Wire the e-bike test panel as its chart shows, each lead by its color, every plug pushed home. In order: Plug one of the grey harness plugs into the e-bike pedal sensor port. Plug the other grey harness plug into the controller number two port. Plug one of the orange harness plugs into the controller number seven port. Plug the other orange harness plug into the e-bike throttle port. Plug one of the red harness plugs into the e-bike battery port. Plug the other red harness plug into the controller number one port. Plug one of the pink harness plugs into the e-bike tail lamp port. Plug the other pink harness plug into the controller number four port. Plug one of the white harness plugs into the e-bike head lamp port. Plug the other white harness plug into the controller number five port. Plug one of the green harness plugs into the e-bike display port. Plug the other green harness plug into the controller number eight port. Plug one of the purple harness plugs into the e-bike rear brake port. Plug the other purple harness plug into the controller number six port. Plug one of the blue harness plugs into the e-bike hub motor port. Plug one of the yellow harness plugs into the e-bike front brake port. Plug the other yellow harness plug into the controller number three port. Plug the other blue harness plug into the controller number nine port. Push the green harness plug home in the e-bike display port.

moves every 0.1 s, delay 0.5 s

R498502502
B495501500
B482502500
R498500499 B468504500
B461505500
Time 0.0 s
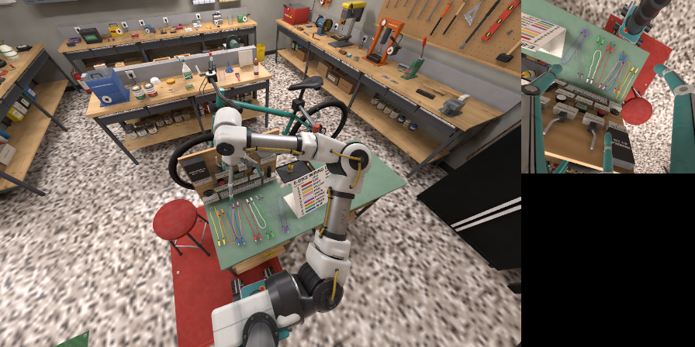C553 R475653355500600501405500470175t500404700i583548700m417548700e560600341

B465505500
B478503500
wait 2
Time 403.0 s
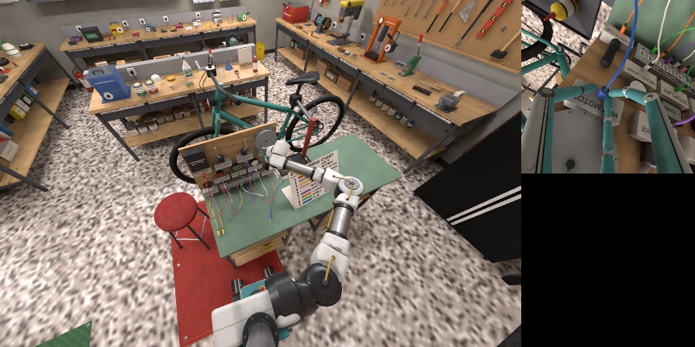C553 R506718450475578557408500460016t500471699i506504699m494503699e587660349

R509482470499502501500i499499500
R509484456494509505500e540488473
R505490445487518509500e536488475
R499497436481528512500e528489479
R494503430476536514500e521493484
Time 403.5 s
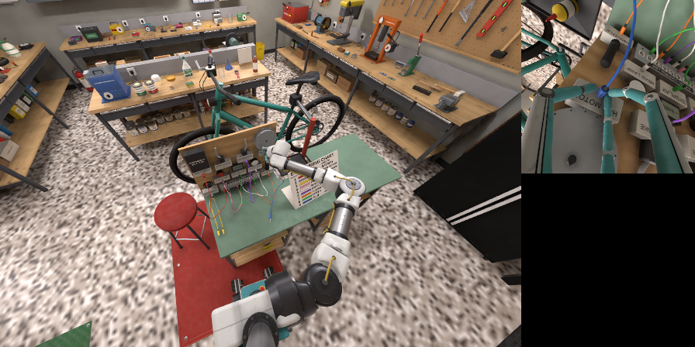C553 R507714446475578557408500461016t500471699i506504699m494503699e589659348

R488508428475541514500e513494489
R482513428474545513500e506495496
R475519431475546511500e496497504
R468524435476547508500e487498510
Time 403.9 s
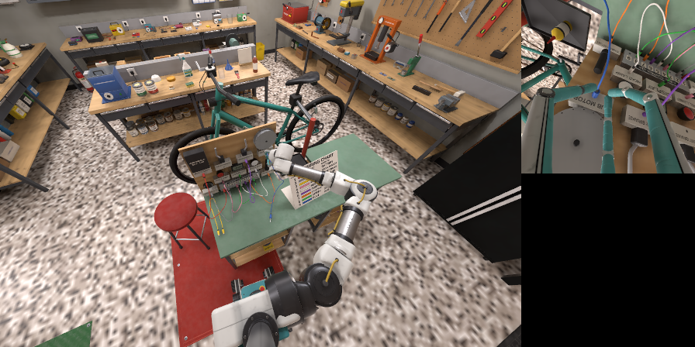C553 R509712430478582552403488478015t500471699i506503700m494503699e597657343

R462528438477547506500e478501516
R458531440479548504500e470503519
R457531442481548502500e466506519
R457531443482549499500e463506519
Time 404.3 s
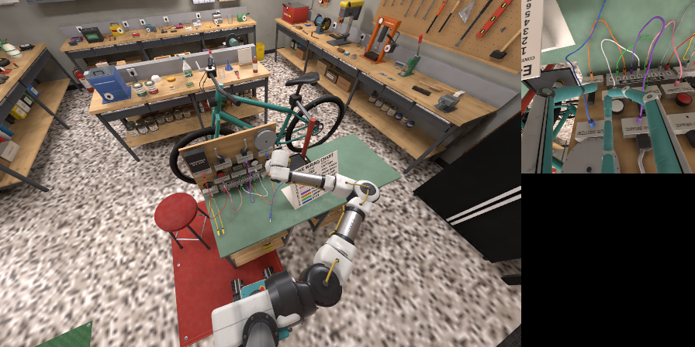C553 R505716404486592536409473532015t500471699i506503700m494503699e596657344

R457532444483549497500
R456533445484550495500
R453536448486550493500
R450538452487550491500
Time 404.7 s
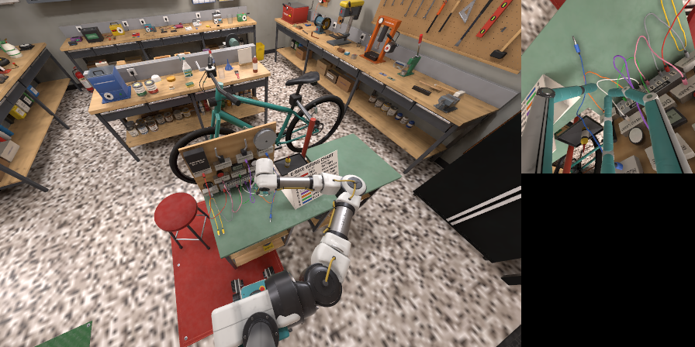C553 R493725381495598518443483580015t500471699i506503700m494503699e583658352

R447542457488550488500e440519510
R445545462489549486500
R444548467491548484500
R443550470492547482500
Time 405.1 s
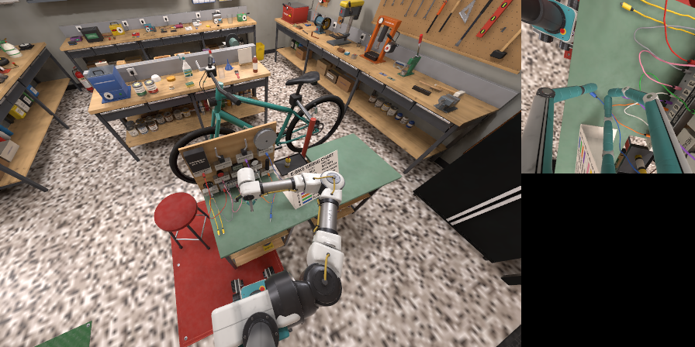C553 R480736361505600499497501600015t500471699i506503700m494503699e565662359

R442550472493546479500
R442550475494544478500
R445547487496536481500
R450543502498527485500
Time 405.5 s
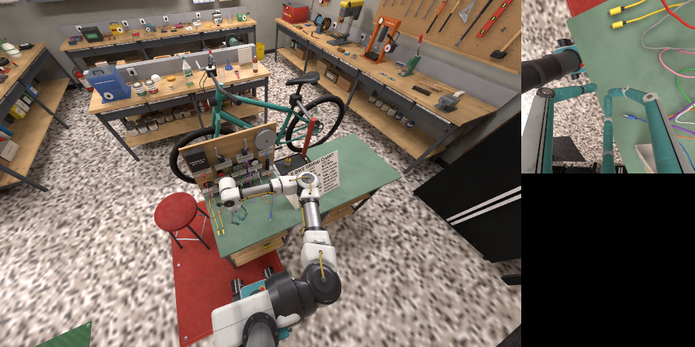C553 R463750345515597479553510584015t500471699i506503700m494503699e541671361

R457537520500516492500
R463532531
R472525533
R479519527
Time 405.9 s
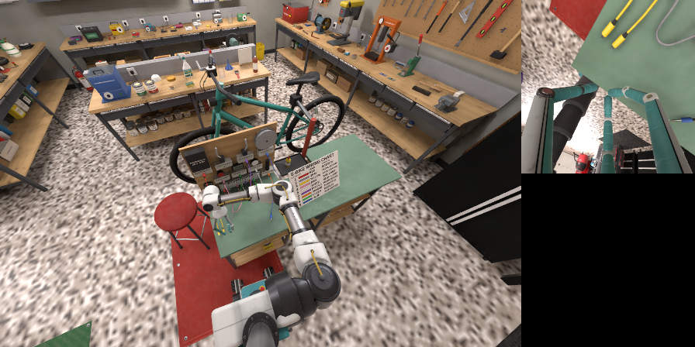C553 R443768335524589460590495542015t500471699i506503700m494503699e515683355

R486512519
hold
hold
hold
